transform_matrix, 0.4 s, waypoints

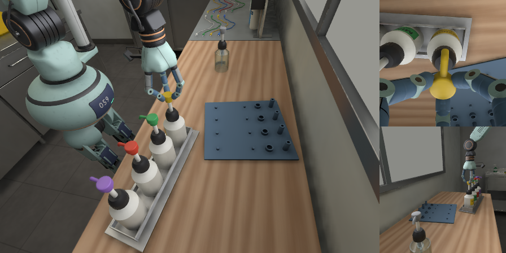R 444 -100 228, 4 -4 -100, 58 82 -1, 22, tips 0 -19 145, 17 10 145, -16 10 146. Base. Camera 642 -504 556, -23 64 -73, 97 23 -10
matrix: -0.815 0.579 0.037 0.444 0.577 0.816 -0.038 -0.100 -0.053 -0.010 -0.999 0.228; gripper: 0.022; thumb: 0.000 -0.019 0.145; index: 0.017 0.010 0.145; middle: -0.016 0.010 0.146
base: 0.000 0.000 0.000

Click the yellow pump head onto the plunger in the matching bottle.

matrix: -0.814 0.579 0.037 0.445 0.578 0.815 -0.038 -0.100 -0.052 -0.009 -0.999 0.235; gripper: 0.007; thumb: 0.000 0.005 0.133; index: -0.011 -0.006 0.126; middle: 0.013 -0.008 0.125
